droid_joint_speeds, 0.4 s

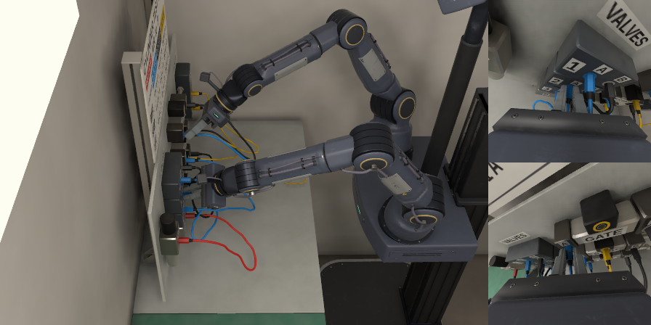R joints -32 41 -12 72 -25 28 46, 677 5 336, 73 23 -65, -2 -93 -36, 13. L joints -6 35 -5 85 22 15 -13, 678 158 256, 72 -32 -62, 1 -89 46, 12. Torso joints 570. Base. Camera 555 1254 1466, -2 -71 -71, -100 2 0

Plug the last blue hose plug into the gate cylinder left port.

[-0.07, -0.07, -0.05, 0.12, -0.03, -0.03, 0.05, 0.74, 0.03, -0.08, 0.05, 0.11, 0.00, -0.03, -0.03, 0.75, 0.000, 0.003, 0.000, -0.002]
